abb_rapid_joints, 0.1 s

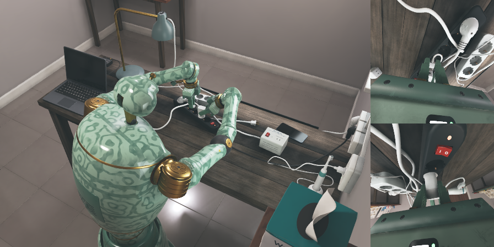R joints 82 -5 -47 44 120 -107 -39, 589 92 896, -26 66 -71, -93 -37 -1, 26. L joints 84 27 -57 89 128 -142 44, 567 149 920, 1 -5 -100, 91 41 -1, 14. Torso joints 226. Base. Camera -332 -769 2029, 49 53 -70, 72 -69 -2
T_ROB_R: MoveAbsJ [81.6,-4.8,-46.9,43.9,119.7,-107.2,-38.9], vmax, fine, tool0;
T_ROB_R: g_MoveTo 26.3;
T_ROB_L: MoveAbsJ [84.5,26.6,-57.2,88.8,128.0,-142.1,44.0], vmax, fine, tool0;
T_ROB_L: g_MoveTo 14.5;
Set_torso [226.0];
Set_base [0.0,0.0,0.0];

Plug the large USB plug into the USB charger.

T_ROB_R: MoveAbsJ [81.7,-4.8,-46.9,43.9,119.8,-107.3,-38.8], vmax, fine, tool0;
T_ROB_R: g_MoveTo 0.0;
T_ROB_L: MoveAbsJ [84.5,26.5,-57.2,88.7,127.9,-142.1,44.0], vmax, fine, tool0;
T_ROB_L: g_MoveTo 0.0;
Set_base [0.0,-0.1,0.0];
